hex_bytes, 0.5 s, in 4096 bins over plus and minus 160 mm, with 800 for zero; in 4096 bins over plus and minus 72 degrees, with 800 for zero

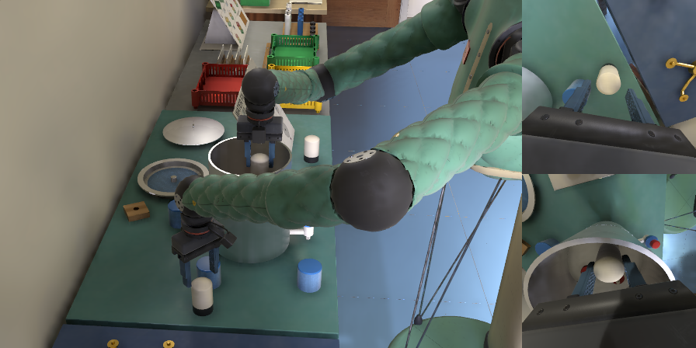R -1 842 1454, 0 100 0, 100 0 -8, 46. L -132 953 1144, 0 100 0, -76 0 -65, 63. Base. Camera 1058, 0 52 86, 100 0 0

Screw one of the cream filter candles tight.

7FC7F47FA7FF8026BD7A58008008008008008006DD800800800
